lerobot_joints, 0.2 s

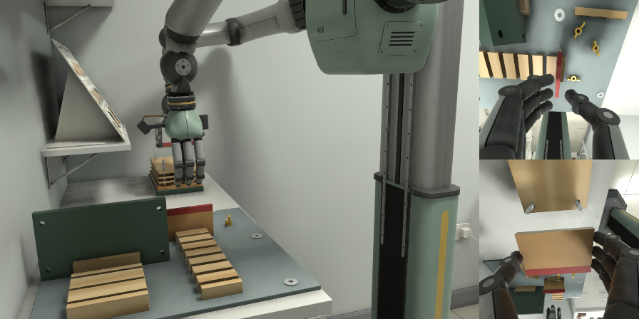R joints 74 71 -82 109 -76 4 -55, 454 -343 1035, 0 24 -97, -100 -2 0, 100, tips 0 -63 145, 23 55 146, 0 55 147, -23 55 146. L joints 102 9 -121 96 -58 10 -94, 498 19 1014, -1 -2 -100, 1 -100 2, 16, tips 0 18 145, 23 -16 147, 0 -16 146, -23 -16 146. Torso joints 891. Base. Camera 640 908 1236, -28 -94 -21, -96 29 -3
{"right_j1.pos": 73.5, "right_j2.pos": 71.4, "right_j3.pos": -81.8, "right_j4.pos": 108.5, "right_j5.pos": -76.4, "right_j6.pos": 3.9, "right_j7.pos": -55.0, "right_grip.pos": 80, "right_thumb_x.pos": 0.0, "right_thumb_y.pos": -63.3, "right_thumb_z.pos": 144.9, "right_index_x.pos": 23.0, "right_index_y.pos": 54.7, "right_index_z.pos": 146.5, "right_middle_x.pos": 0.0, "right_middle_y.pos": 54.7, "right_middle_z.pos": 146.6, "right_ring_x.pos": -23.0, "right_ring_y.pos": 54.8, "right_ring_z.pos": 146.5, "left_j1.pos": 101.9, "left_j2.pos": 9.1, "left_j3.pos": -121.4, "left_j4.pos": 95.5, "left_j5.pos": -58.3, "left_j6.pos": 9.7, "left_j7.pos": -93.6, "left_grip.pos": 13, "left_thumb_x.pos": 0.0, "left_thumb_y.pos": 17.5, "left_thumb_z.pos": 144.8, "left_index_x.pos": 23.0, "left_index_y.pos": -15.9, "left_index_z.pos": 146.6, "left_middle_x.pos": 0.0, "left_middle_y.pos": -16.3, "left_middle_z.pos": 146.4, "left_ring_x.pos": -23.0, "left_ring_y.pos": -16.1, "left_ring_z.pos": 146.3, "t1.pos": 891.0, "forward.pos": 0.0, "left.pos": 0.0, "turn_left.pos": 0.0}

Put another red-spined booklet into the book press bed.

{"right_j1.pos": 76.5, "right_j2.pos": 73.1, "right_j3.pos": -86.5, "right_j4.pos": 105.2, "right_j5.pos": -78.3, "right_j6.pos": -1.2, "right_j7.pos": -59.4, "right_grip.pos": 68, "right_thumb_x.pos": 0.0, "right_thumb_y.pos": -51.3, "right_thumb_z.pos": 146.9, "right_index_x.pos": 23.0, "right_index_y.pos": 48.4, "right_index_z.pos": 147.7, "right_middle_x.pos": 0.0, "right_middle_y.pos": 47.3, "right_middle_z.pos": 147.6, "right_ring_x.pos": -23.0, "right_ring_y.pos": 49.5, "right_ring_z.pos": 147.5, "left_j1.pos": 98.2, "left_j2.pos": 7.3, "left_j3.pos": -123.8, "left_j4.pos": 92.6, "left_j5.pos": -56.6, "left_j6.pos": 7.2, "left_j7.pos": -94.8, "left_grip.pos": 12, "left_thumb_x.pos": 0.0, "left_thumb_y.pos": 17.4, "left_thumb_z.pos": 144.9, "left_index_x.pos": 23.0, "left_index_y.pos": -16.2, "left_index_z.pos": 146.8, "left_middle_x.pos": 0.0, "left_middle_y.pos": -16.4, "left_middle_z.pos": 146.3, "left_ring_x.pos": -23.0, "left_ring_y.pos": -16.2, "left_ring_z.pos": 146.3, "t1.pos": 895.2, "forward.pos": 0.1, "left.pos": 0.0, "turn_left.pos": 0.0}
